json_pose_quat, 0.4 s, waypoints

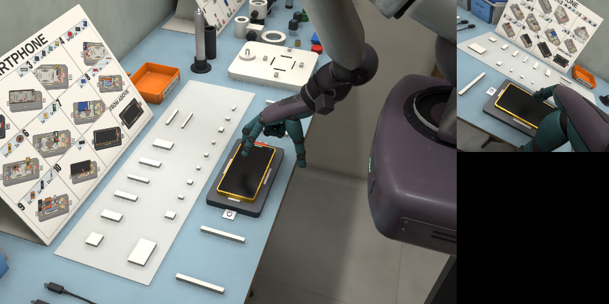R 325 -100 77, -1 17 -99, 100 0 -1, 96, tips 15 -10 124, 24 104 125, 6 104 126, -10 40 66, -22 39 60. Camera 189 556 674, 25 -71 -66, -94 -34 1
{"arm": {"position": [0.325, -0.100, 0.077], "rotation": [0.062, -0.707, -0.703, -0.057], "gripper": 0.096, "thumb": [0.015, -0.010, 0.124], "index": [0.024, 0.104, 0.125], "middle": [0.006, 0.104, 0.126], "ring": [-0.010, 0.040, 0.066], "little": [-0.022, 0.039, 0.060]}}

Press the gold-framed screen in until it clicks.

{"arm": {"position": [0.334, -0.099, 0.146], "rotation": [0.009, -0.706, -0.708, -0.011], "thumb": [0.015, -0.013, 0.123], "index": [0.024, 0.106, 0.124], "middle": [0.006, 0.106, 0.125], "little": [-0.021, 0.039, 0.059]}}
